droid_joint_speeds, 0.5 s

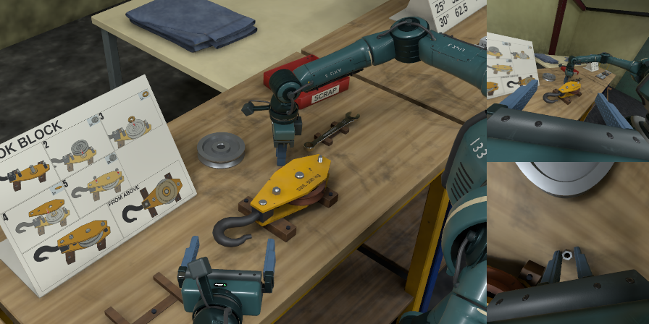R joints 87 34 -104 74 -89 73 15, 555 -217 13, 2 -1 -100, 43 -90 2, 25. L joints 15 48 18 95 -52 86 -54, 437 319 261, 28 -96 -7, -95 -29 7, 110. Torso joints 409. Base. Camera 140 946 996, 31 -71 -63, -91 -40 0

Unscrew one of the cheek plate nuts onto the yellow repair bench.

[0.02, 0.01, 0.01, 0.02, 0.01, 0.02, 0.00, 0.71, 0.00, 0.00, 0.00, 0.00, 0.00, 0.00, 0.00, 0.00, 0.000, 0.000, 0.000, 0.000]
